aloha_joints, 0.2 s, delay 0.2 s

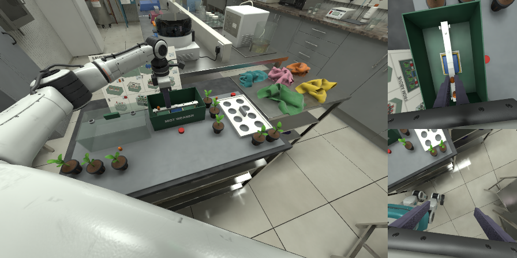R joints 16 134 17 109 -36 103 -155, 270 -347 434, 0 0 -100, 0 -100 0, 128. L joints 78 34 -74 61 76 -93 -32, 592 286 96, 1 0 -100, -84 -55 -1, 13. Torso joints 367. Base. Head 16 52. Camera 139 20 530, 60 17 -78, 28 -96 0
[1.358, 0.590, -1.287, 1.066, 1.333, -1.624, -0.550, 0.10, 0.283, 2.343, 0.291, 1.894, -0.636, 1.800, -2.697, 1.00, 0.367, 0.000, 0.000, 0.000, 0.280, 0.899]

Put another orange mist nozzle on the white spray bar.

[1.328, 0.580, -1.295, 1.040, 1.326, -1.589, -0.567, 0.00, 0.266, 2.353, 0.299, 1.883, -0.633, 1.798, -2.701, 1.00, 0.366, 0.000, 0.000, 0.000, 0.277, 0.898]
